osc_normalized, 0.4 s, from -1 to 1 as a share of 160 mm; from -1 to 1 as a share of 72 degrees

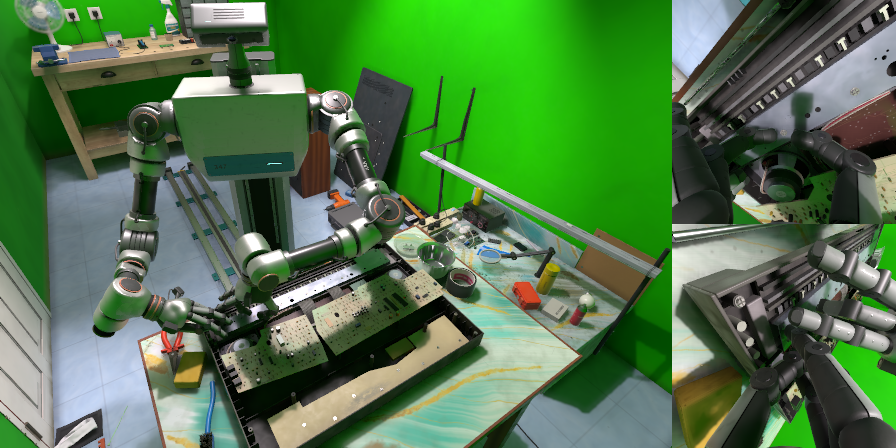R 512 -106 64, 2 78 -62, -20 61 77, 0, tips 0 26 135, 23 9 155, 0 34 156, -23 9 155. L 472 -11 55, -3 -12 -99, 31 94 -12, 14, tips 0 16 129, 23 -102 129, 0 -15 131, -23 -103 129. Base. Camera 1162 116 882, -79 11 -61, 13 99 0

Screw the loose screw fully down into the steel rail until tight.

[0.000, 0.000, 0.000, 0.000, 0.000, 0.000, 1.00, 0.000, 0.000, 0.000, 0.000, 0.002, 0.008, 0.000, 0.000, 0.000, 0.000, 0.000, 0.000, 0.000, 0.000, 0.000, 0.000, 0.000, 0.000, 0.97, 0.000, -0.036, 0.005, 0.000, 0.000, 0.000, 0.000, 0.049, -0.002, 0.000, 0.000, 0.000, 0.000, 0.000, 0.000]
